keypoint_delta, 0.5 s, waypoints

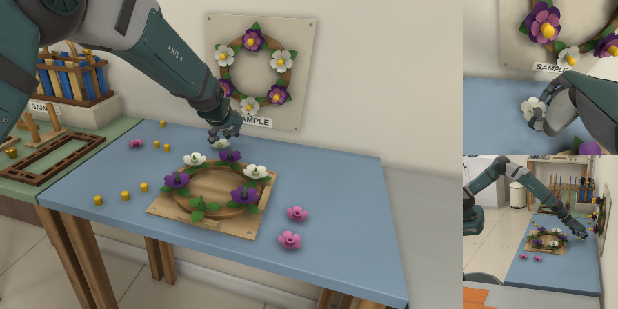R -22 385 698, -24 93 29, 78 0 63, 9, tips 18 30 106, 18 64 108, 7 44 74. Base. Camera 407, 1 52 85, 100 -2 0

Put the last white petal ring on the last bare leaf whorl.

R496517505500501500499501501t500500500i500500500m500500500 B500500500
